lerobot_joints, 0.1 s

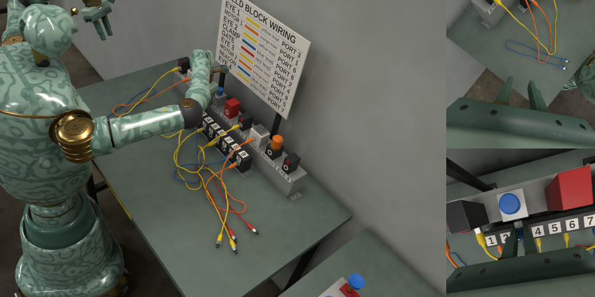R joints 103 19 -93 71 113 -98 83, 632 -105 984, 24 0 -97, 1 -100 0, 13. L joints 110 77 -73 118 150 -115 21, 411 311 1116, 16 -30 -94, -89 -45 -1, 32. Torso joints 286. Base. Camera -124 -1019 1937, 49 51 -71, 79 -60 12
{"right_j1.pos": 103.4, "right_j2.pos": 18.8, "right_j3.pos": -92.5, "right_j4.pos": 71.1, "right_j5.pos": 112.9, "right_j6.pos": -98.2, "right_j7.pos": 82.7, "right_grip.pos": 12, "left_j1.pos": 110.3, "left_j2.pos": 77.1, "left_j3.pos": -72.7, "left_j4.pos": 118.5, "left_j5.pos": 150.0, "left_j6.pos": -114.8, "left_j7.pos": 21.3, "left_grip.pos": 29, "t1.pos": 286.0, "forward.pos": 0.0, "left.pos": 0.0, "turn_left.pos": 0.0}

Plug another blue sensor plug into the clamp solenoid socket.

{"right_j1.pos": 103.2, "right_j2.pos": 16.3, "right_j3.pos": -92.0, "right_j4.pos": 65.3, "right_j5.pos": 114.8, "right_j6.pos": -99.6, "right_j7.pos": 79.8, "right_grip.pos": 0, "left_j1.pos": 110.1, "left_j2.pos": 77.0, "left_j3.pos": -72.8, "left_j4.pos": 118.1, "left_j5.pos": 149.9, "left_j6.pos": -114.7, "left_j7.pos": 21.0, "left_grip.pos": 29, "t1.pos": 286.0, "forward.pos": 0.3, "left.pos": 0.0, "turn_left.pos": 0.0}
